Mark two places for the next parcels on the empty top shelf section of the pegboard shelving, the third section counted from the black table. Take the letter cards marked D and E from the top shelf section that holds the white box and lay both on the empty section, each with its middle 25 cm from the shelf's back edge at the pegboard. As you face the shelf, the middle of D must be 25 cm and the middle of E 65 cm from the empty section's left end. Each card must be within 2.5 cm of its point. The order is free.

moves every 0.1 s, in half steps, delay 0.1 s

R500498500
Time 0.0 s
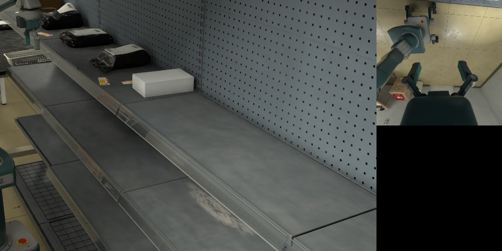C522 R374614688500600499560500420070

R511502513
R532510533
R549518550
R561522562
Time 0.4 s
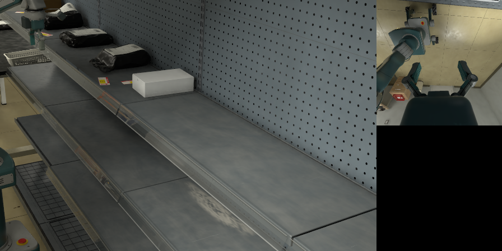C522 R378616692500600499560500420070

R565522569
R568524570
R568524570
R568524570
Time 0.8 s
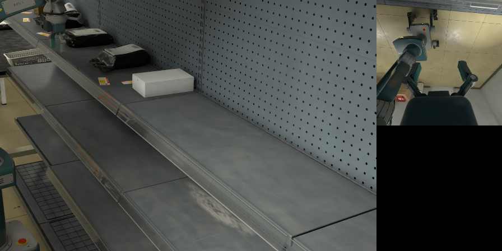C522 R393621707499600499560500420070

R567524568
R567524568
R568524570502498499500
R565524569
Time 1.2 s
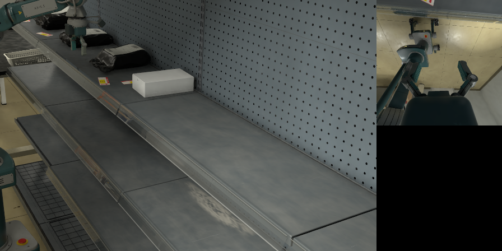C522 R408627722499600499560499420070

R561522564
R553518555
R535512536
R515504516
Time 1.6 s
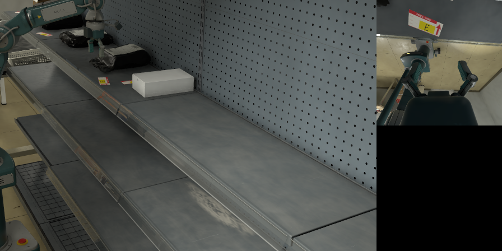C522 R420632735499600499561500421070

hold
hold
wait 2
R497496497
R495494498
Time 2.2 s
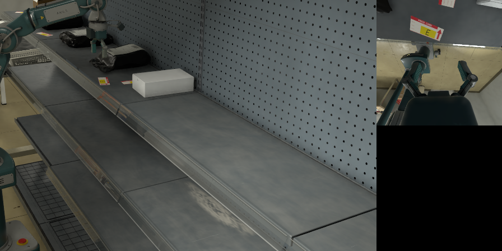C522 R422632736500600500561500421070

R495494498
hold
hold
R518508508503504497460
R541520518504508494460
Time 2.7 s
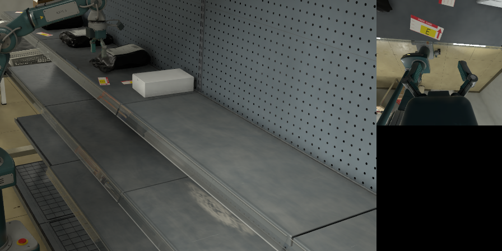C522 R421632735500600500561500421070

R558530527504512494460
R565534529505512492460
R568536532505512492470
R568536532505514492500
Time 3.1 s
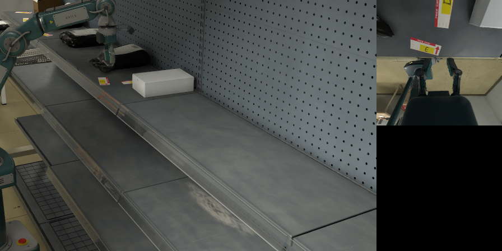C522 R431637740503600502556500417033

R569536534507514491500
R568536532506514489500
R559538526505512490500
R547542521503510492500
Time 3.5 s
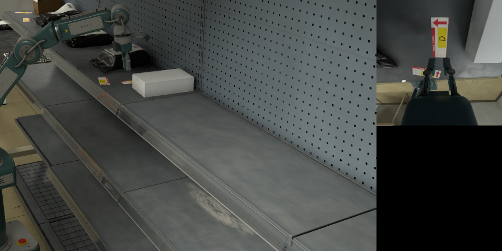C522 R448647747511599506546500411014

R526542511
R508538505
R498526501
R497516499
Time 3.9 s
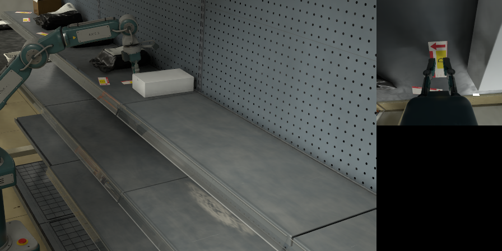C522 R455656750514599507542500409015

R497506499
hold
hold
R500500478498500505500
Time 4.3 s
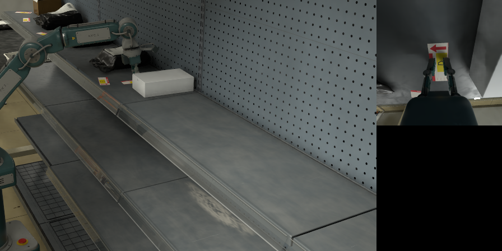C522 R455658750515599507542500409014

R499500458495500510500
R483500444494500513500
R465500443494500513500
R451500444494500511500
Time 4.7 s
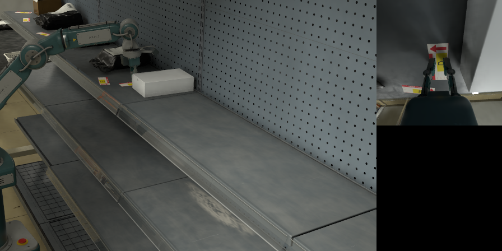C522 R453658742508600504542500409015

R448500447495498508500
R448500454497496508500
R452500459497492508500
R461500470497488503500
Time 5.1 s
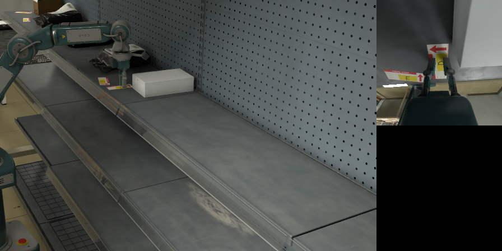C522 R442658732502600501544501410015

R466500479498486501500
R465500481
R464500478
R469500480
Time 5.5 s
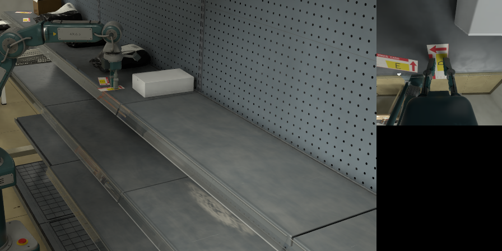C522 R435658727501600500550500414014

R477500485
R486490492
R492480495
R486472491
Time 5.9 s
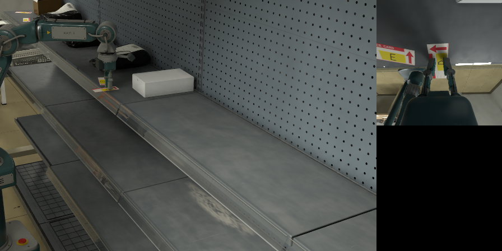C522 R431658725501600500550500414014

R478472487
R481480490
hold
hold
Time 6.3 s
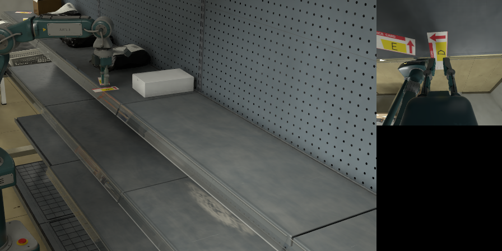C522 R428653723501600500550500414014

hold
hold
hold
R498496501
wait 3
R484500491500500500537
R469506482
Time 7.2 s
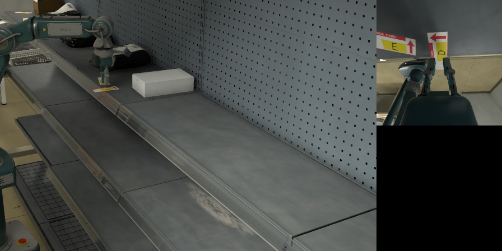C522 R428653723500600500550500414014

R467512481
R473520485
R484522491
R492518497
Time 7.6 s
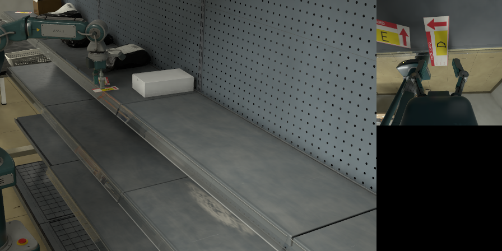C522 R422657720500600500550500414052

hold
R498500501
hold
hold
